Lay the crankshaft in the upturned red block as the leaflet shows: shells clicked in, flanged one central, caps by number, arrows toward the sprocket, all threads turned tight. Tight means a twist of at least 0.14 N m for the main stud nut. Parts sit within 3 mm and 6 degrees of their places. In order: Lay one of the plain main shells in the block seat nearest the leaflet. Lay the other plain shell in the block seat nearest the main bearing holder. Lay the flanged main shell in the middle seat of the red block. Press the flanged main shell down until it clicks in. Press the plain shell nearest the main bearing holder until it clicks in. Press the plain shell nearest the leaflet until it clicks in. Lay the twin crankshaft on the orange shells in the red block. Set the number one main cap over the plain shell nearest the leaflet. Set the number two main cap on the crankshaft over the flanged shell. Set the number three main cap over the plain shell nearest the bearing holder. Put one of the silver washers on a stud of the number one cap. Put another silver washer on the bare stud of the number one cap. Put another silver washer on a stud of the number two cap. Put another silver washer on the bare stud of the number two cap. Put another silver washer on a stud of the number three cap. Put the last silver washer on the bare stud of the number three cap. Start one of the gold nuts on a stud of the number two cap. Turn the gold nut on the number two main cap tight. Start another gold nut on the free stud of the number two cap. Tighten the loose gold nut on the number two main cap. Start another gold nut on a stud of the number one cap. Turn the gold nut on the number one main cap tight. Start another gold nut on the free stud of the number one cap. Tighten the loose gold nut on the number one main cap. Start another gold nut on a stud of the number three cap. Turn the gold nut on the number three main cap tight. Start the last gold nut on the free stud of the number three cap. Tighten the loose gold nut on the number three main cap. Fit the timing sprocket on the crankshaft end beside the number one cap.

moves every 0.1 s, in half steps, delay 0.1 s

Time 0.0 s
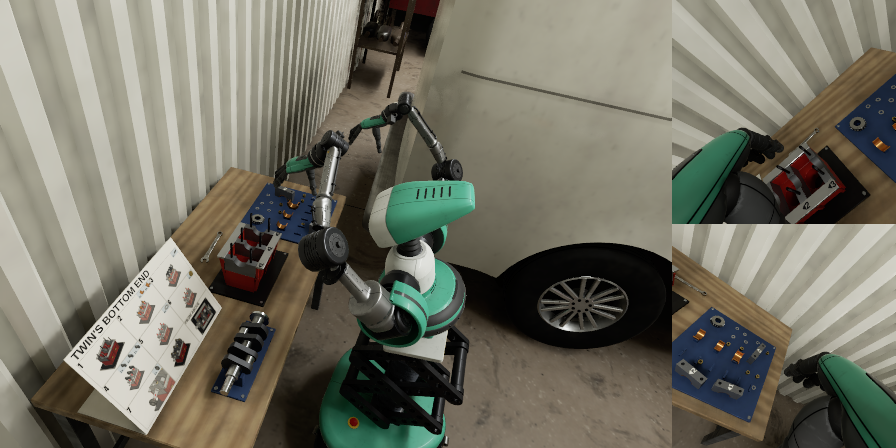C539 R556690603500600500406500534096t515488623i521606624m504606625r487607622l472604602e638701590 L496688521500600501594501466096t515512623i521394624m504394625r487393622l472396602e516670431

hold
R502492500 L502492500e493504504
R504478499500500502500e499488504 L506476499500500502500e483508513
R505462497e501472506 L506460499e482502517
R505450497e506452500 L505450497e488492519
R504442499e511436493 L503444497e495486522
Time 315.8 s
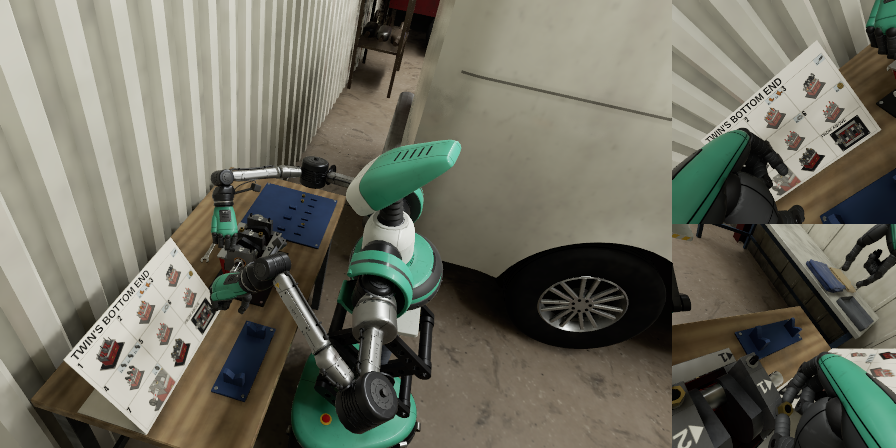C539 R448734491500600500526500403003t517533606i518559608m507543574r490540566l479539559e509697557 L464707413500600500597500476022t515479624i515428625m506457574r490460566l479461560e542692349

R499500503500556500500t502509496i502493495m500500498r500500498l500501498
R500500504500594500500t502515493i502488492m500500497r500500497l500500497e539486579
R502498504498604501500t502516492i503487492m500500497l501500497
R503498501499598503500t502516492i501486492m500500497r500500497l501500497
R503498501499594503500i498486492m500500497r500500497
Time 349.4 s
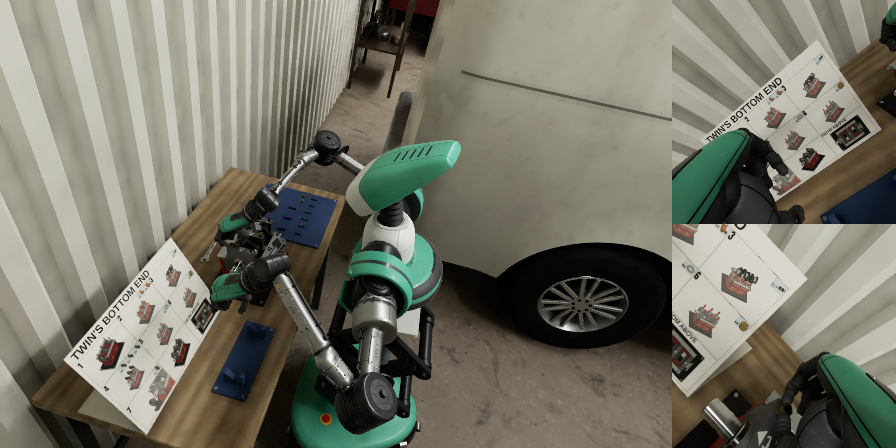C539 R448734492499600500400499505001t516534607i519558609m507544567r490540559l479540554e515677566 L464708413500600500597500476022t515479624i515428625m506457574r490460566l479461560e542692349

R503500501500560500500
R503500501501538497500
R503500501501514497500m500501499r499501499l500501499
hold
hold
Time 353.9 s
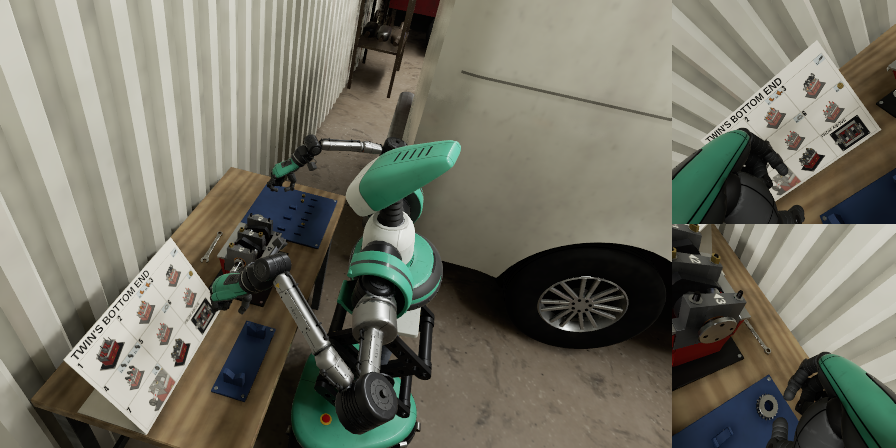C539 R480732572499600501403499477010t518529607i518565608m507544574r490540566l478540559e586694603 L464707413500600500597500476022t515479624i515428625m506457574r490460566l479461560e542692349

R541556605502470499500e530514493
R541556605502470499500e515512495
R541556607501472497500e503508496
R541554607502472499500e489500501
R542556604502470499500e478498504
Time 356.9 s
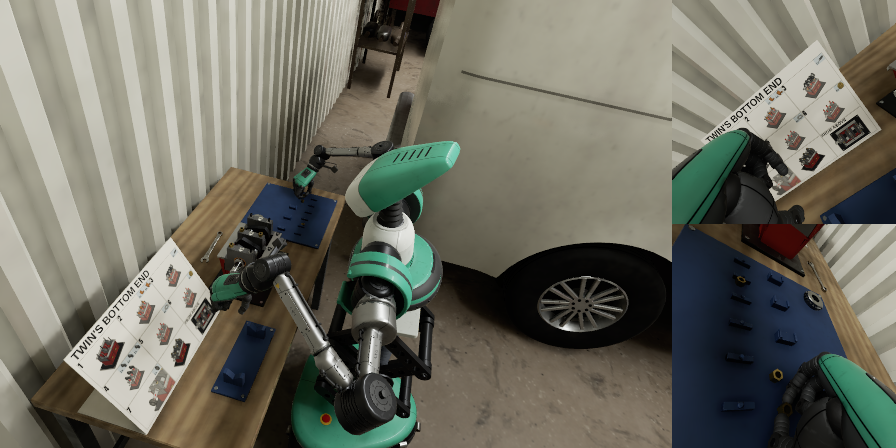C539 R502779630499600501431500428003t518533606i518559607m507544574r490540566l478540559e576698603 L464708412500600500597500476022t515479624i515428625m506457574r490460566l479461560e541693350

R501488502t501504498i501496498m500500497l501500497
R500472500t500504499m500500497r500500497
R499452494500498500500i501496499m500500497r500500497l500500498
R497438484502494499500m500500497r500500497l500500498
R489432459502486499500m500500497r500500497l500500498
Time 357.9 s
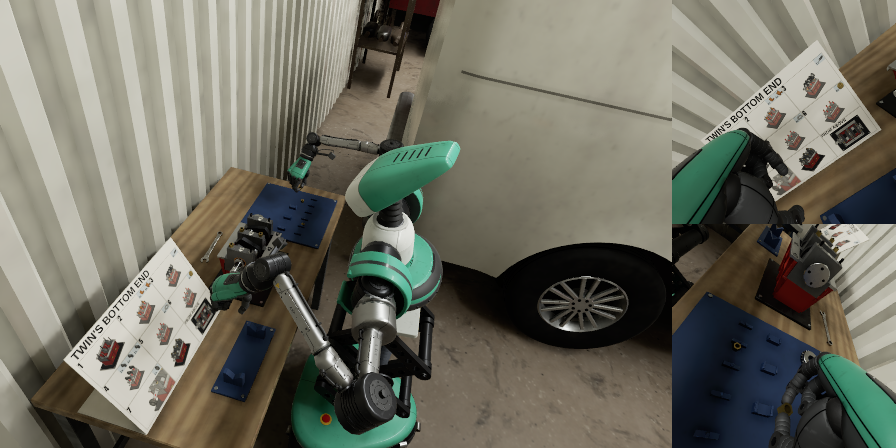C539 R497756611499600502451501413002t517534606i518558608m507544565r490540558l479541553e582696603 L464707413500600500597500476022t515479624i515428625m506457574r490460566l479461560e541693350

R473442391497460499500m500501499r499501499l500501499
R471442392497460499500e456476501
R471440392499460498500
R471440392500458500500r500501499l500500499
R473442391498458501500
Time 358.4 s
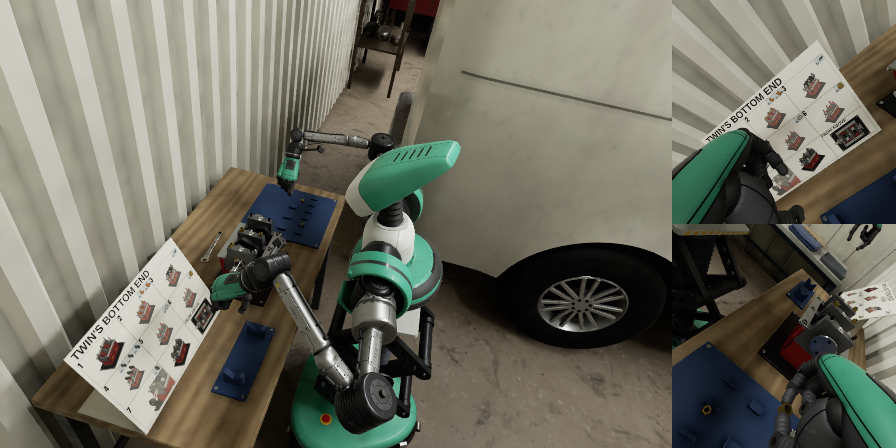C539 R488738579499600502491502400002t517534606i518558608m507545563r490542557l478542552e571690603 L464707413500600500597500476022t515479624i515428625m506457574r490460566l479461560e541693350

R471444392497460499500e423470483
R470450390499460498500e417464475
R471458388500458500500e413466466
R470470384498458501500e410474459
R469482382497458499500e406478447
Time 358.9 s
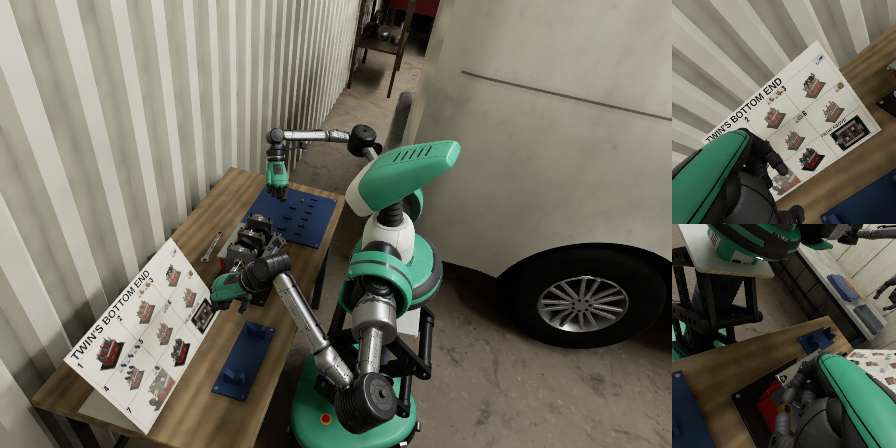C539 R480724548499600501531501405002t517534606i518558608m507545563r490542556l478542551e550682597 L464707413500600500597500476022t515479624i515428625m506457574r490460566l479461560e541693350

R470494379499460498500e407484438
R470502379500460500500e409490428
R468508380500460500500e412496418
R468506380498460501500e415498405
R471506383498462501500e425500398
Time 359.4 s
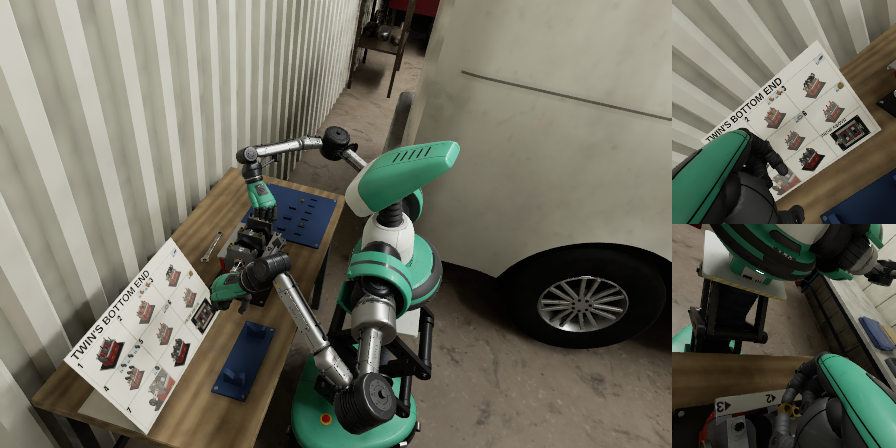C539 R473724518500600501562500422002t517534606i518558608m507545563r490542556l478542551e524678578 L464707413500600500597500476022t515479624i515428625m506457574r490460566l479461560e541693350

R473508391498464501500e434506392
R475508406499468503500
R480510425501474502500
R489518452500484500500
R493524475499492503500
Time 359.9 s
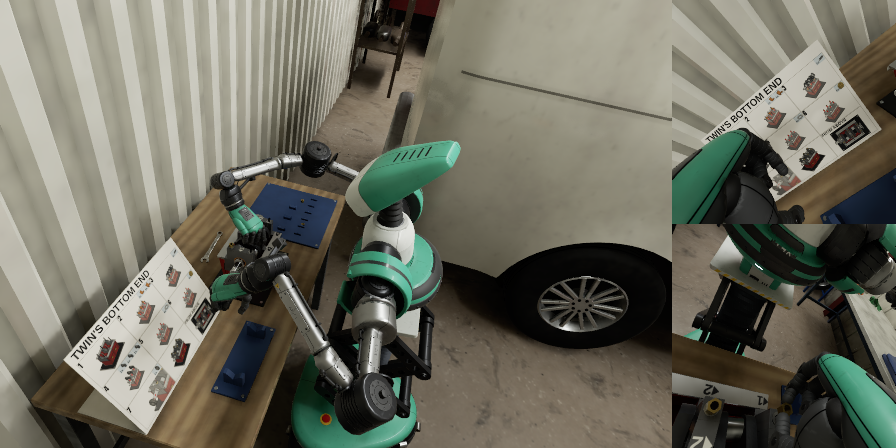C539 R465726489501600500584499446002t517534606i518558608m507545563r490542556l478542551e508680551 L464708412500600500597500476022t515479624i515428625m506457574r490460566l479461560e541693350

R498518490499496503500
Rt501504499i501494497r500501500
hold
hold
hold
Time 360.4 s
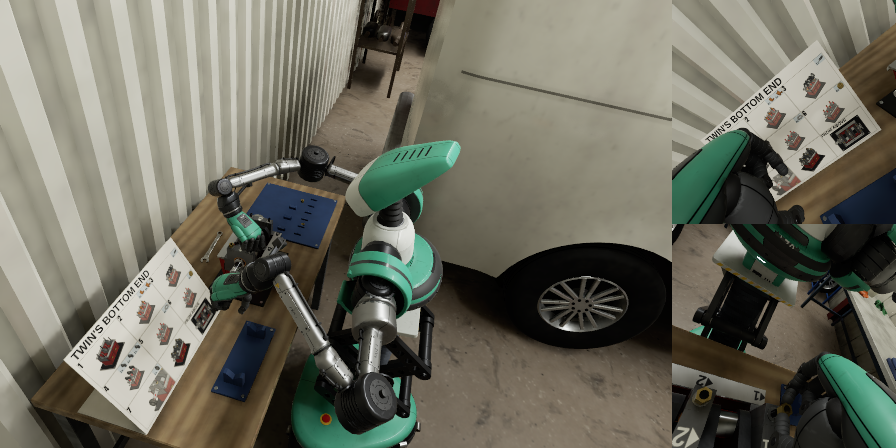C539 R465730487500600499586500449002t518534606i518558608m507545563r490543556l478542551e506682547 L464707413500600500597500476022t515479624i515428625m506457574r490460566l479461560e541693350

hold
R501504502
R502508504497500499500
R501510502
R500508500
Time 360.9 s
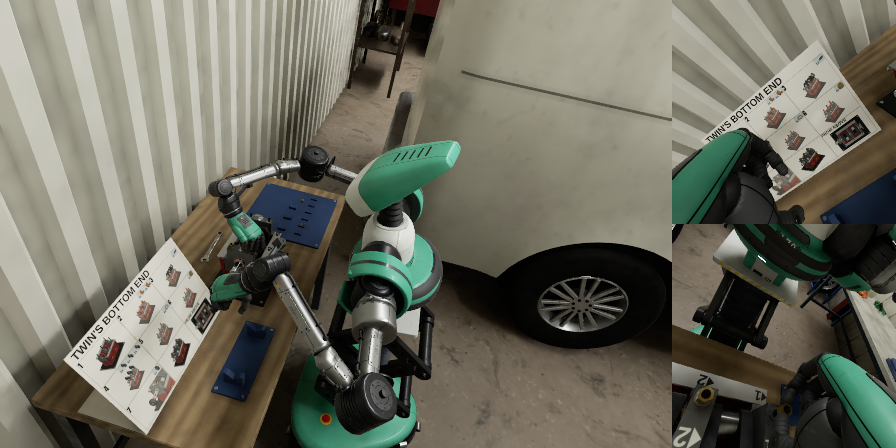C539 R465730487500600499586500449003t518533607i518557608m507545563r490543556l478542551e507683547 L464707413500600500597500476022t515479624i515428625m506457574r490460566l479461560e541693350

R502508499
R500510500
R501510502e500496500
R501508502
R500500500
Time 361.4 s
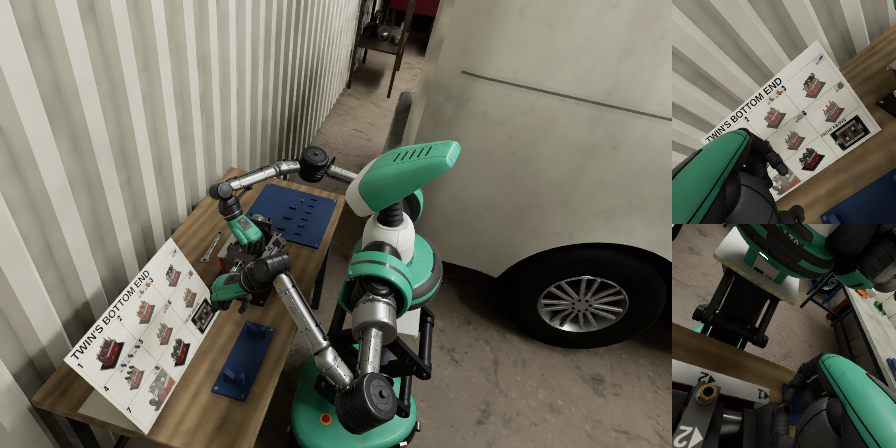C539 R465733487500600498586499449003t518534607i518557608m507545563r490543556l478542551e506684548 L464708413500600500597500476022t515479624i515428625m506457574r490460566l479461560e541693350

hold
hold
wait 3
R498500501502512499500t500506497i501493496l501500501
R498500501503526501500t501512495i503489493m500500501r500500501
R498500501501542502500t501517491i503484489
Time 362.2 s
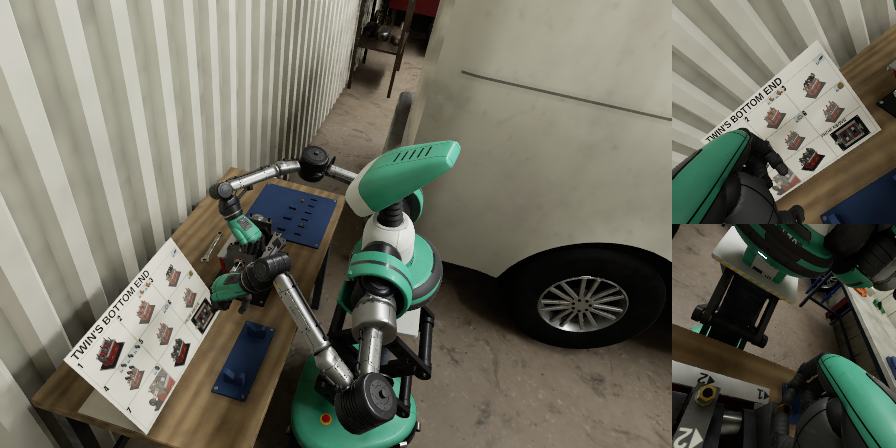C539 R465733487500600499584499446002t518534606i518558608m507545563r490543556l478542551e507683548 L464707413500600500597500476022t515479624i515428625m506457574r490460566l479461560e541693350

R499500503500558500500i502484489
R499500503500584500500t502517491m500500499r500500499
R497500504501606502500l500500499e547470586
R495500504501616502500
R495500504499616503500e559440560
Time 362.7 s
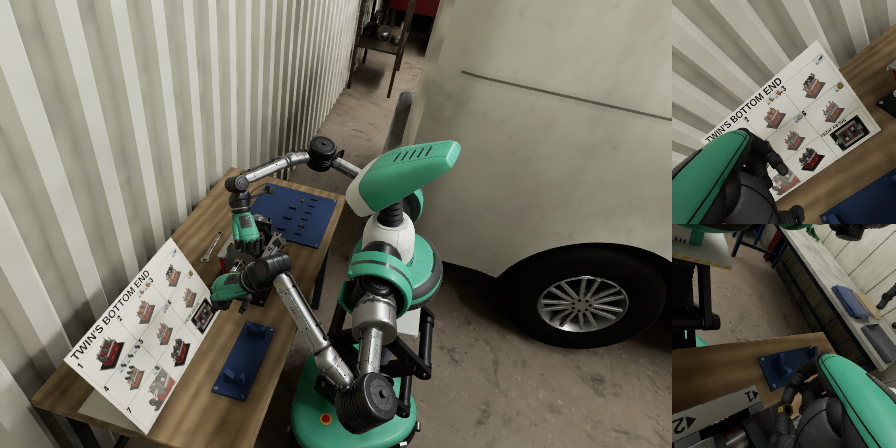C539 R465733487499600501533501406002t517535606i519558607m507545563r490543556l478542551e514680565 L464707413500600500597500476022t515479624i515428625m506457574r490460566l479461560e541693350

R497500504496606502500
R497500504498594501500e547402496
R499500503500588500500
R501500502501582502500
R501500502501578502500e548368378
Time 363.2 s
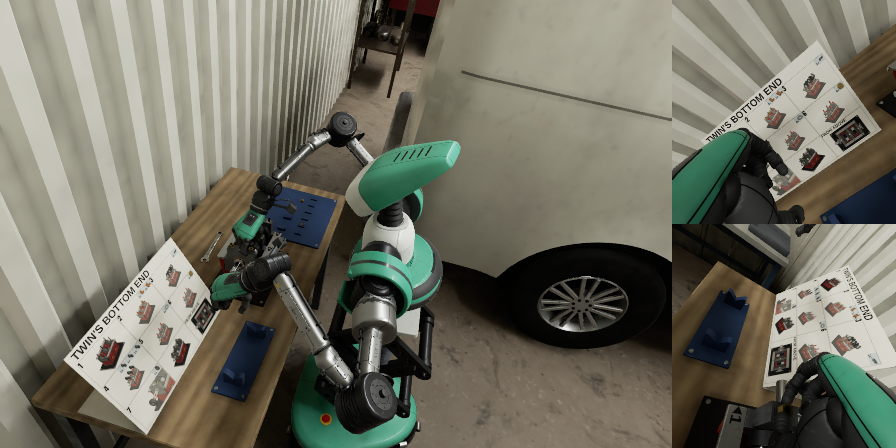C539 R464733487500600501442500419001t518535606i519557607m507545563r490543556l478542551e528657569 L464707413499600500597500476022t515479624i515428625m506457574r490460566l479461560e541693350

R501500502500580500500
R502500504502584499500
R502500504502588499500e550452344
R502502504502596499500e515490411
R502502504500608500500e474516468
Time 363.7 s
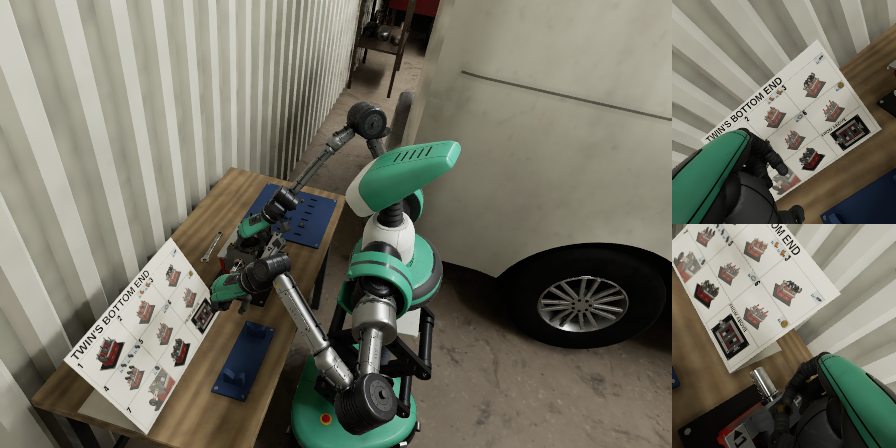C539 R464733487500600501403500474001t518535606i519558607m507545563r490543556l478542551e542630529 L464708412500600500597500476022t515479624i515428625m506457574r490460566l479461560e541693350

R504502503500616500500e439536498
R503502501500618500500e418558508
R503502501499618498500e408576510
R504502498499616498500e403594510
R504502498499616498500e407610509
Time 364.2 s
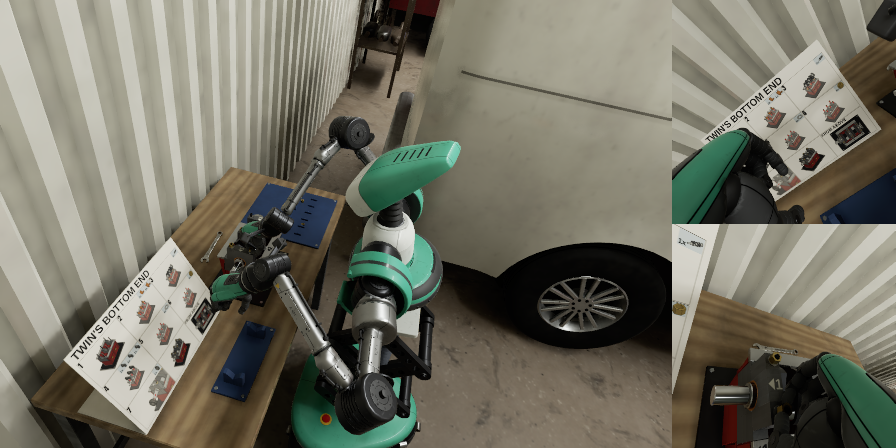C539 R465733488500600501437499578001t518535606i519557607m507545563r490543556l478542551e527642526 L464708412500600500597500476022t515479624i515428625m506457574r490460566l479461560e541693350

R503502496497616499500e418620510
R504502498499588498500e444598509
R502502499499540498500
hold
hold
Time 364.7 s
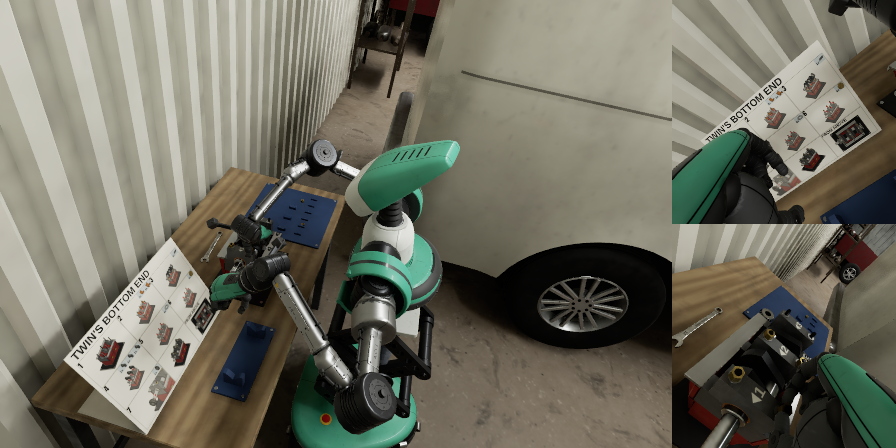C539 R466733488501600501515499599001t518535606i519557608m507545563r490543556l478542551e510665527 L463708413500600500597500476022t515479624i515428625m506457574r490460566l479461560e541692350

Rt501515492i503484490
R501500502497498499500t500508497i501492496
R501500502498496501500t500499500i500499500e497506512
R501500502498492501500i500501500e494512516
R501500502497486499500t500498500i500502500e496510520
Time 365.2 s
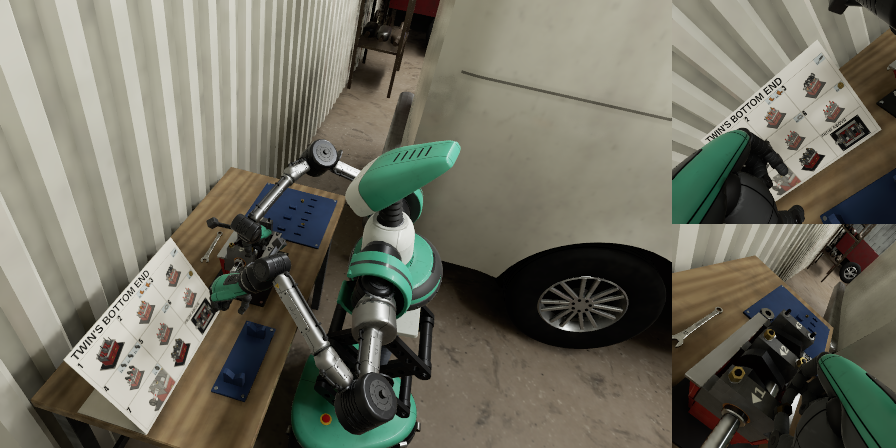C539 R466733488500600501514499599002t518534607i518557608m507545563r490543556l478542551e510665528 L464708412500600500597500476022t515479624i515428625m506457574r490460566l479461560e542692350

R501498502500472500500t500498500i500503499e496510524
R501496502500454500500t500497500i500503500e496514537
R499496503500424500500
R497494504500398500500
R498492501500386500500
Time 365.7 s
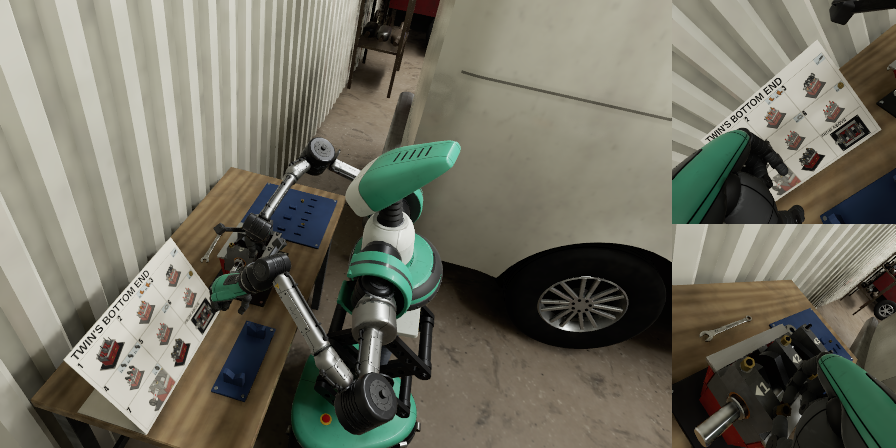C539 R465733488501600500476500597008t519530607i518561608m507545563r490543556l478542551e509668537 L464708412500600500597500476022t515479624i515428625m506457574r490460566l479461560e542692350

R500494500499382498500
R498498501497382499500i499502500m500499503r500499502l500499501
R498500501498384501500t499501500m500499506r500498504l501497503e540514603
R498500501498384501500l501498505
R499498498497384499500m500500506r500499506e542536589
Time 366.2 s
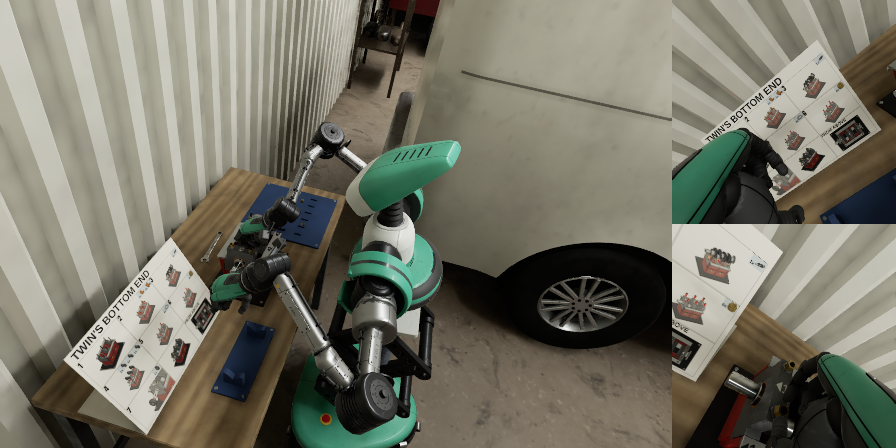C539 R464732488500600501403500523008t518530607i518563608m507544566r490542558l478540552e517667562 L464708413500600500597500476022t515479624i515428625m506457574r490460566l479461560e542693350

R499498498497394499500m499500506l500500502
R497498499498404501500r500500504l500501503
R496500500497410499500
R497500499497412499500m500500501r500500502l500500503e501540517
R497500499497414499500e488536499
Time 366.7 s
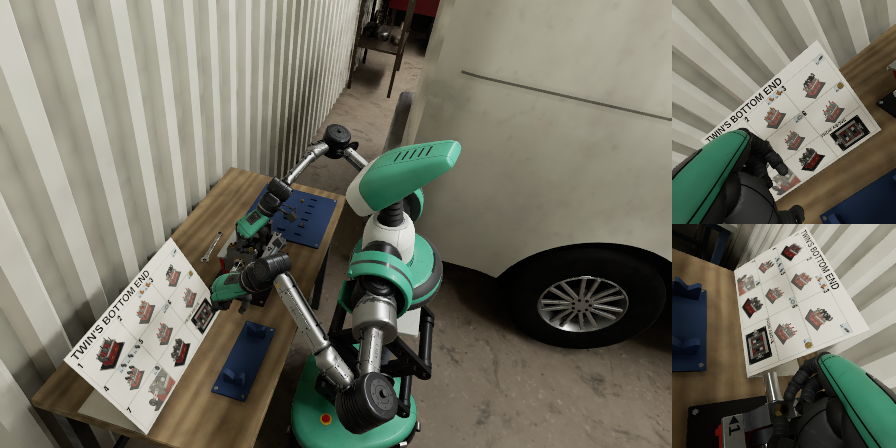C539 R464732488499600502427501432008t518531607i518564608m506543573r490541564l479540557e524677578 L464707413500600500597500476022t515479624i515428625m506457574r490460566l479461560e542692349

R497500499499410498500
R498498496498404496500
R501502497498396496500e453546447
R501504497499388498500
R500506496499384498500e445522407
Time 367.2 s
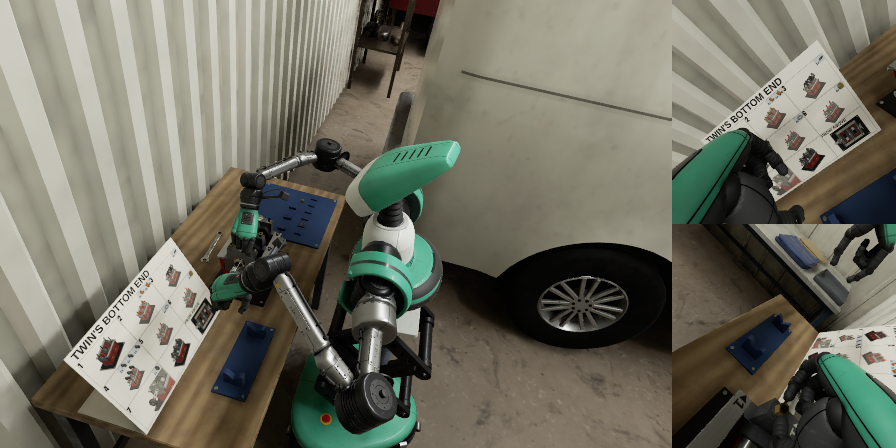C539 R464732488499600501496501400008t518531607i518564608m506543574r490541566l478539559e517689572 L464707413499600500597500476022t515479624i515428625m506457574r490460566l479461560e541693350

R503508496501382497500
R503504496501404497500
R501500497501450497500
hold
hold
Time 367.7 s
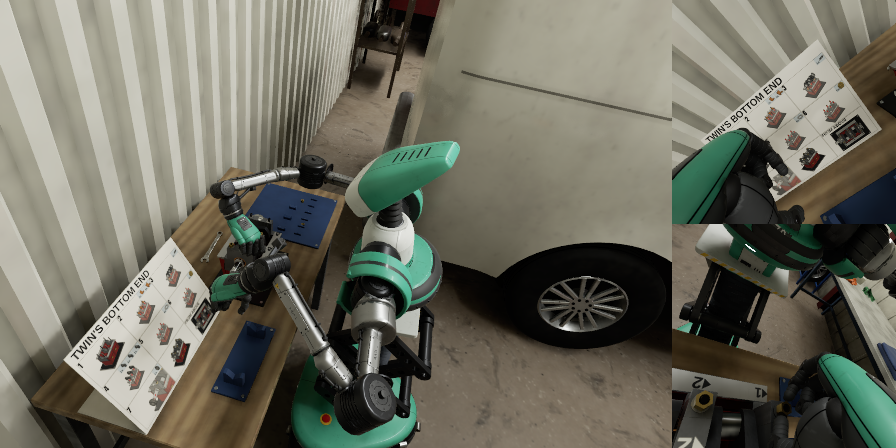C539 R464733487500600499581499441008t518531607i518564608m506543574r490541566l478539559e506693550 L464708412500600500597500476022t515479624i515428625m506457574r490460566l479461560e541693350

R501500502
R500500500501502502500t500505499i501495500e502492504
R503500501501504502500
R503500501500506500500i501495500
R503500501500510500500t500497500i500495500
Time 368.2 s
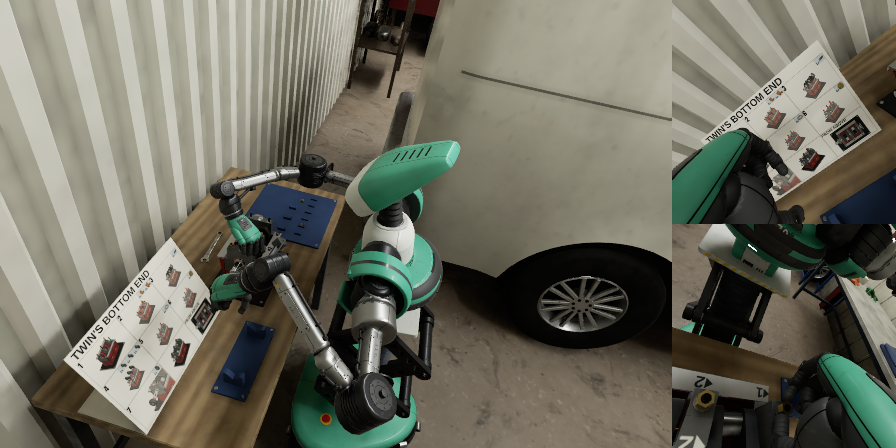C539 R465733487499600500580500441003t518534606i518561608m506543574r490541566l478539559e506692551 L464707413500600500597500476022t515479624i515428625m506457574r490460566l479461560e541693350

R500500500500520500500t500500499i500498499
R500500500500534500500t501507496i501493495m500500498r500500498l501500499
R499500503500558500500t502514493i503488492m500500497r500500497l501500497e522498556
R497500504501588502500t502515492i503486491m500500497
R499498503499610503500t502515493i501485492m500500497r500500497e551484593
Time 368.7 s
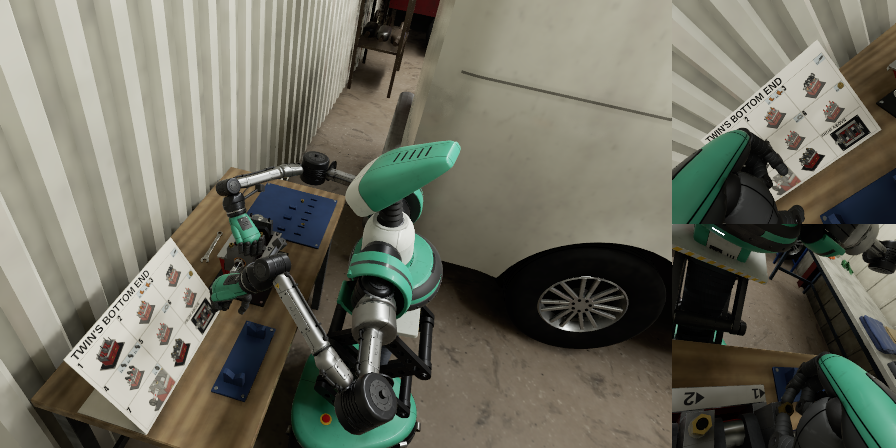C539 R464734488500600501560501420001t517535605i520557607m506543572r490541564l479539558e509692558 L464708412500600500597500476022t515479624i515428625m506457574r490460566l479461560e541693350

R500498504499618503500m500500497r500500497l500500498
R500496504498612501500m500500497l500500498e553452566
R499498503496600502500t504514492m500500497r500500497l500501498e544436541
R499498503496590502500
R500498504498586501500t504515491m500500497r500501497l500501498
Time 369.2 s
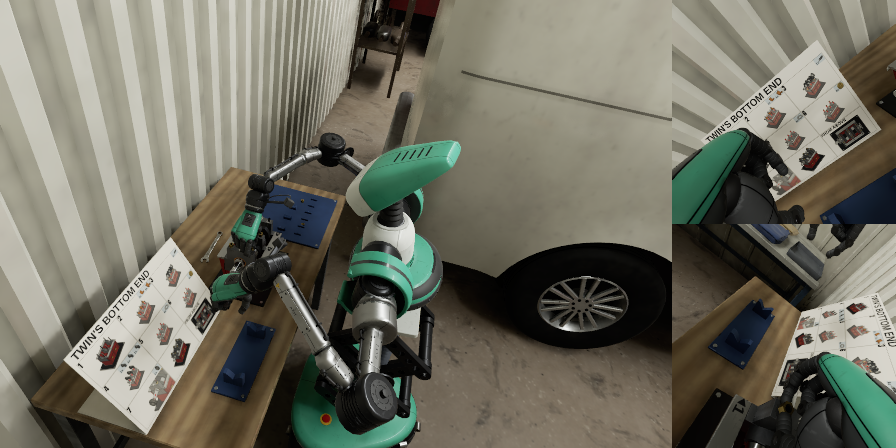C539 R464733488500600501464501407000t516535606i520557607m506543567r491540560l479540554e522682577 L464708412500600500597500476022t515479624i515428625m506457574r490460566l479461560e541693350

R500498504501584502500
R502498504501584502500e500458480
R502498504500592500500m500501498r499501499l500501498
R502498504500600500500
R502498504500606500500
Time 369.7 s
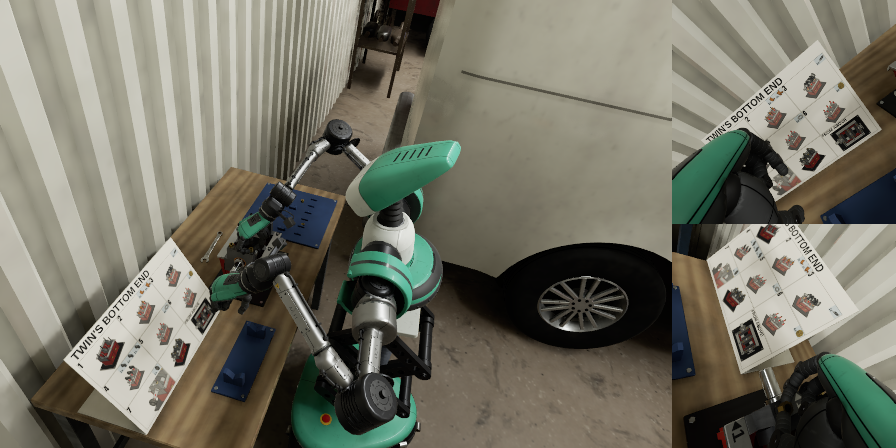C539 R464733488500600501411500454000t517536606i520557608m506543565r491541557l479541552e524669574 L464707412500600500597500476022t515479624i515428625m506457574r490460566l479461560e542692349

R504498503500612500500m500501499r500501499e461472412
R504498503501618502500
R504498503503618501500e461494399
R503498501502618499500
R503498501500618500500e471518410
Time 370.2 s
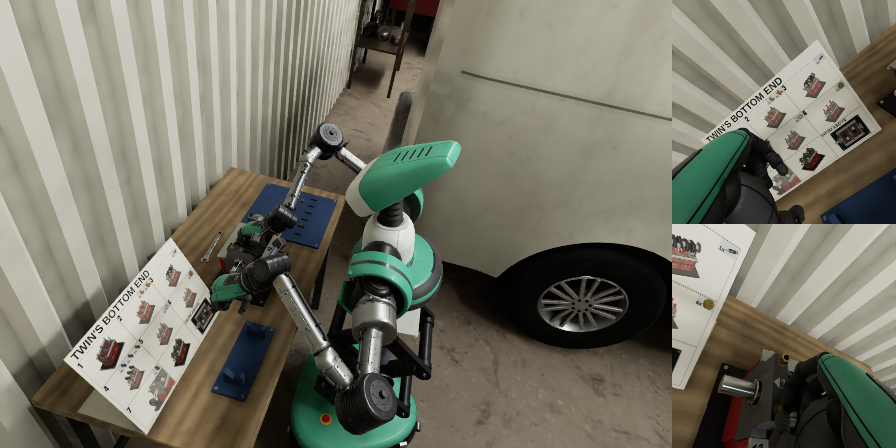C539 R465733488500600500415500553001t518535606i520557608m506545563r490543556l478542551e514664551 L464708412500600500597500476022t515479624i515428625m506457574r490460566l479461560e541692350

R503498501500616500500e469546430
R503498501500616500500
R503498501500586500500e485532459
R502498504500538500500
R502498504
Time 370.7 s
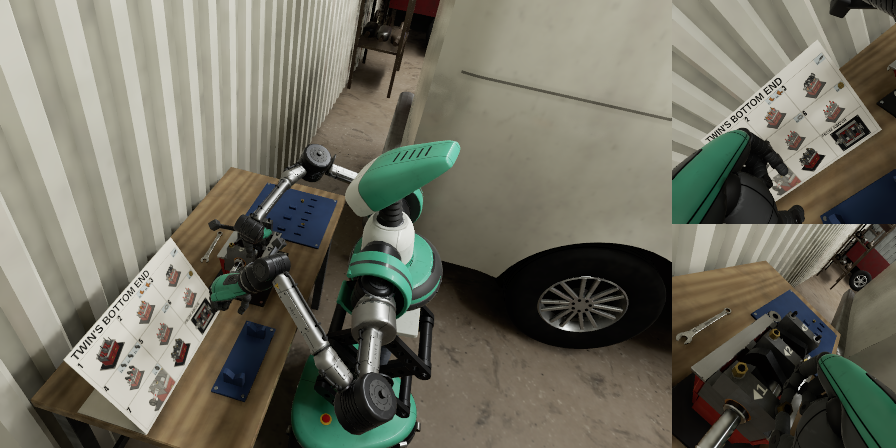C539 R466734488500600500507500600001t518535606i520556608m506545562r490543556l478542551e507673532 L463708412500600500597500476022t515479624i515428625m506457574r490460566l479461560e542692350

hold
R501498502500500500500
hold
hold
hold
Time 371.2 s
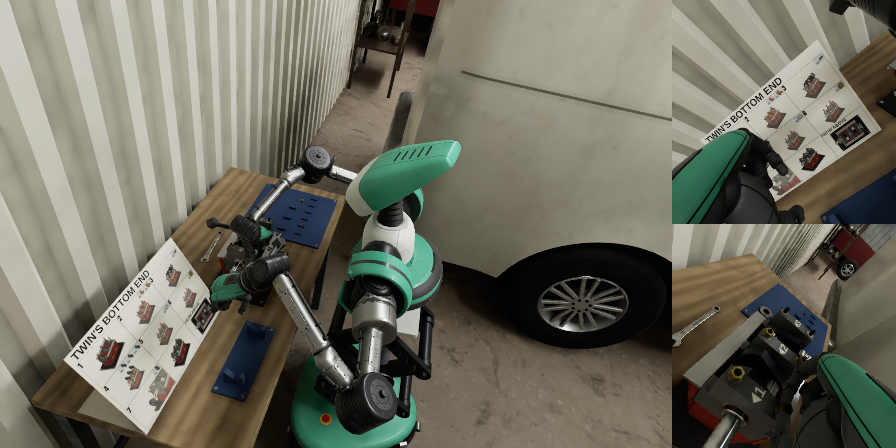C539 R466734488501600501517499599001t518535606i520556608m506545562r490543556l478542551e507674531 L464708413500600500597500476022t515479624i515428625m506457574r490460566l479461560e542692350

hold
R501498502500500500500
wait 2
Rt504516491
Rt503511495i501490494
R501498502498496501500t501503499i500497499
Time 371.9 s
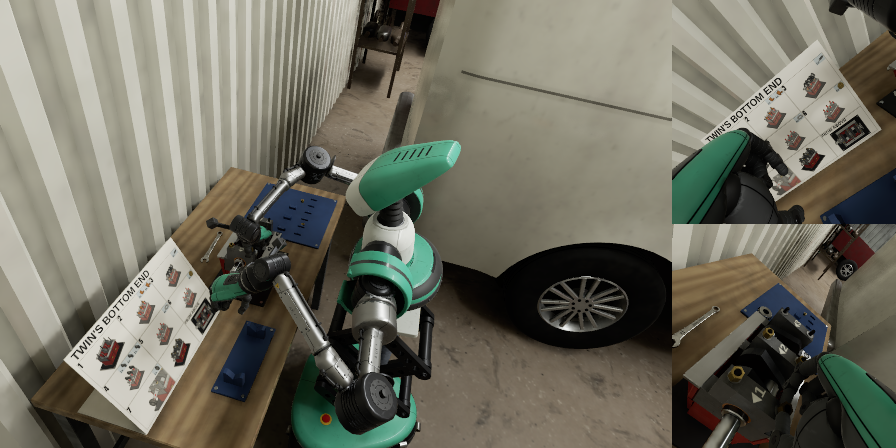C539 R466734488501600501517499599001t518535606i520556608m506545562r490543556l478542551e506674531 L464708412500600500597500476022t515479624i515428625m506457574r490460566l479461560e542692349

R501498502498494501500t499499500i499500500
R499498503498490501500t499499500i498501500
R499498503500478500500t500498499i500502499
R501496502500450500500t500498499i500502499e504494531
R501494502500422500500t500496500i500504499e519458540
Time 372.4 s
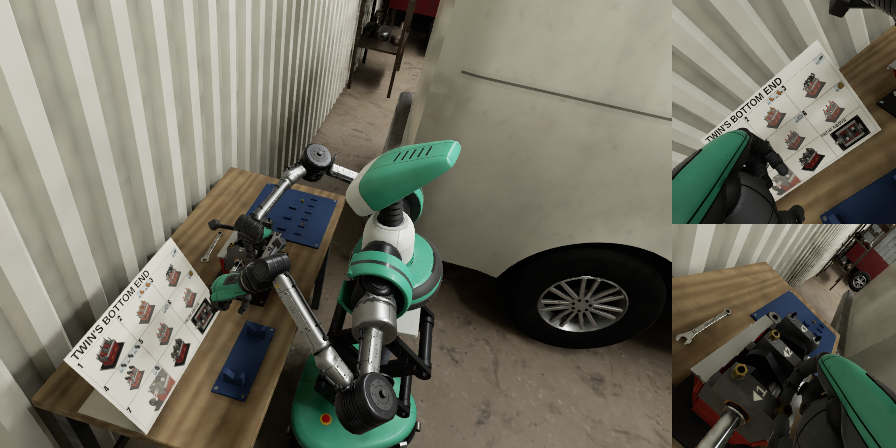C539 R465733488500600501502499600005t518532606i521558608m506545562r490543556l478542551e507673533 L464708412500600500597500476022t515479624i515428625m506457574r490460566l479461560e542692349

R499494503500400500500t500497500e531434547
R499494503499388498500t500499500m500500501
R499494503499384498500t500501500i499502501m500499505r500498503l500499501
R499498503500384500500t500502500i498501500m500499506r500498506l501498505
R498500501500384500500i498501500m500500506r500498506l500499504e539508601
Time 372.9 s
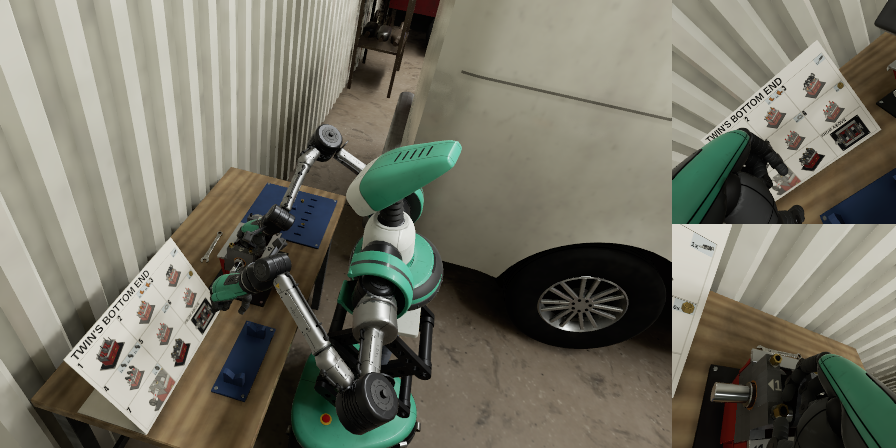C539 R465732488500600501424500565009t518529606i520562607m506545564r490542557l478541551e513663549 L464707412500600500597500476022t515479624i515428625m506457574r490460566l479461560e542692349

R497500499497384499500m500500506r500500503l500499503
R499498498497388499500m500499505r500500502l501498503
R499498498498394501500m500499504r500500502l501498503e533538571
R497500499498402501500r500499503
R496500500497410499500r500500502
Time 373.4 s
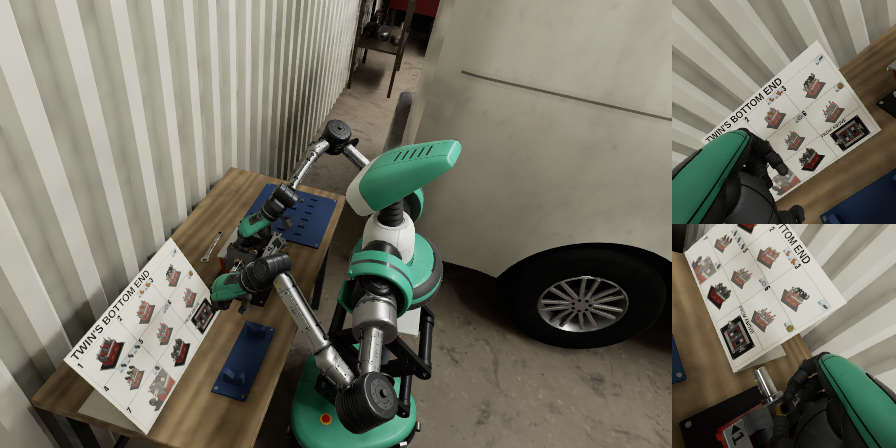C539 R464732488499600502410500457007t518531606i518563608m506543573r490540563l479538557e523670573 L464707413500600500597500476022t515479624i515428625m506457574r490460566l479461560e542692349

R496500500497414499500r500500502l500501501
R496500500497414499500e493542508
R497500499498414496500l500501501
R498500496498408496500
R501500497499396498500l500500501e454554453
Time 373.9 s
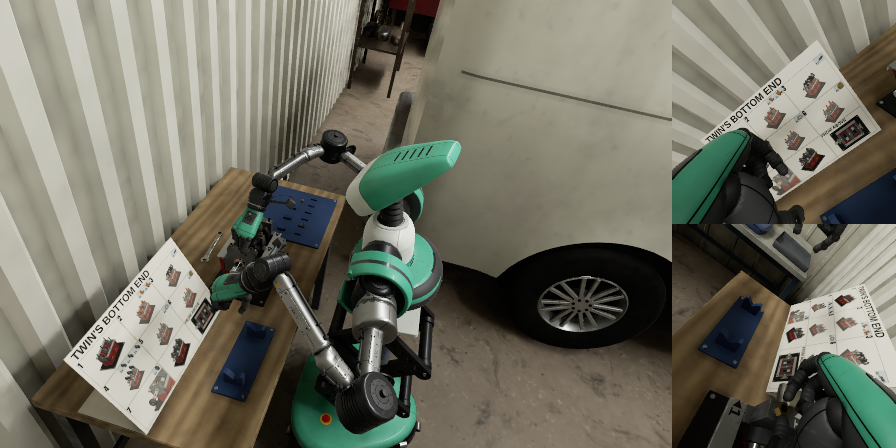C539 R464732488499600501471501404007t518531606i518563608m506543574r490540566l479539559e523681577 L464707413500600500597500476022t515479624i515428625m506457574r490460566l479461560e542692350

R501502497499388498500
R501504497499384498500e446524413
R503508496501382497500
R503506496502382499500
R505506496501410497500e470498408
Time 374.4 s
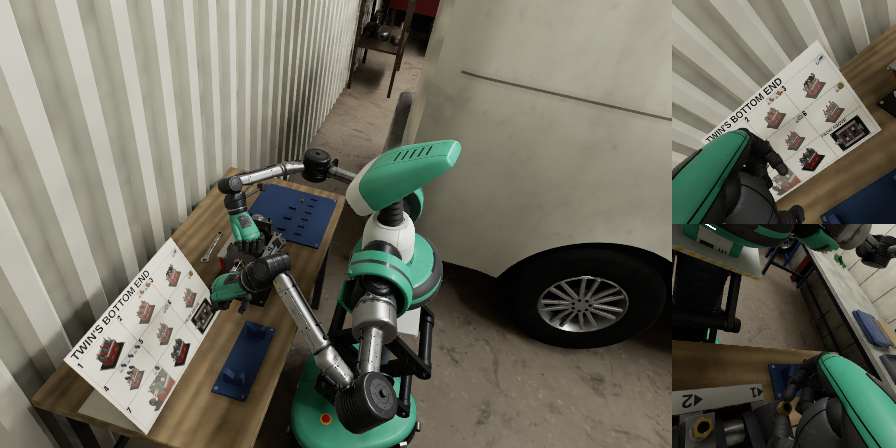C539 R464733488499600499570500429007t518531606i518563608m506543574r490540566l479539560e509691558 L464707413500600500597500476022t515479624i515428625m506457574r490460566l479461560e542692349

R504502498503456496500
hold
hold
hold
R500500500501502502500t500505500i500495500
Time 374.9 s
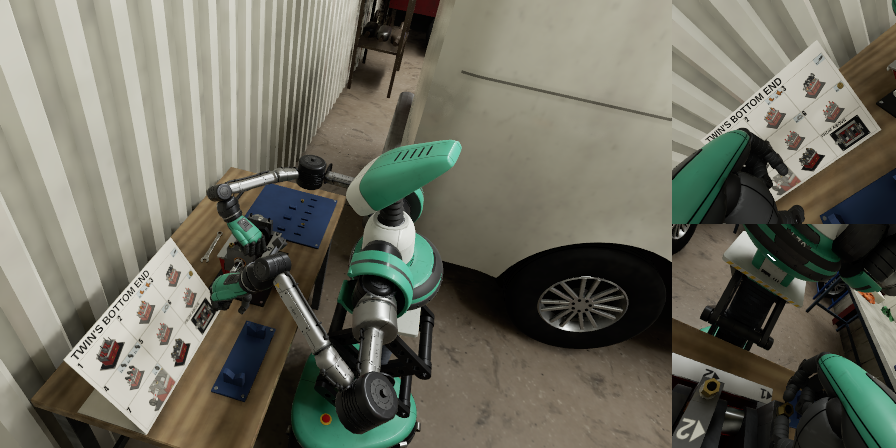C539 R465734488500600499588500453007t518531606i518563608m506543574r490540566l479539560e506691546 L464707413500600500597500476022t515479624i515428625m506457574r490460566l479461560e542692349

R499500498501504502500
R500500500500508500500i500495500
R502500499500516500500t500498500i501495500
R500500500500544500500t500503497i501495497m500500499r500500499l500500499
R498500501498574501500t501511494i502490494m500500497r500500497l501500497
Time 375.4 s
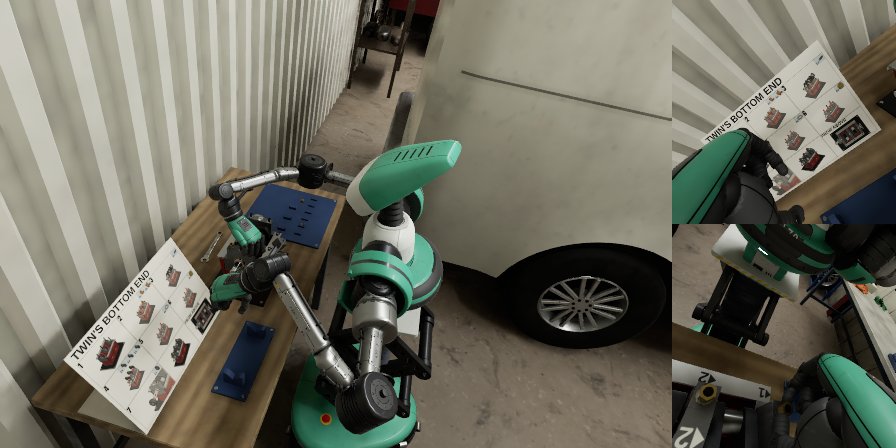C539 R465734487499600500585500447002t517533607i518559608m506543574r490540566l479539560e506691548 L464708413500600500597500476022t515479624i515428625m506457574r490460566l479461560e542692349

R497500504499596503500t502517491i502487491e538496595
R497498504498610501500t502515492m500500497r500500497l501501497
R499498503498618501500t503516492i502486492m500500497r500500497l501501497e553474590
R502498504498616501500m500500497
R501496502496604502500m500500497r500500497l500500498e547438548
